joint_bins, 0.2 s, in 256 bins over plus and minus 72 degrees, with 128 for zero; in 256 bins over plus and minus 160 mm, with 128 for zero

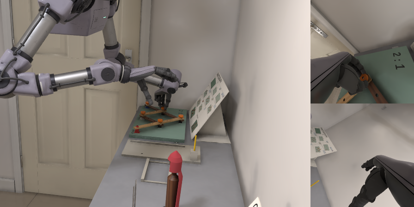R joints -35 30 140 -161 20 168, 351 -150 346, 70 8 -71, 60 48 64, 96, tips 15 -12 123, 26 105 124, 5 106 125, -16 106 122, -40 102 103. L joints 1 16 75 -14 -96 122, 321 498 65, -1 -1 -100, 57 -82 0, 17, tips 15 -32 123, 22 -65 125, 5 -65 125, -11 -40 62, -27 -38 57. Torso joints 579. Base. Camera 444 -1348 690, -9 95 -31, 99 11 6

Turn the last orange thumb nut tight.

128 128 128 128 128 128 255 128 128 128 128 128 128 128 128 128 128 128 128 128 128 128 115 129 140 121 149 100 6 128 131 130 128 127 129 128 127 129 128 128 127 128 128 127 128 128 128 128
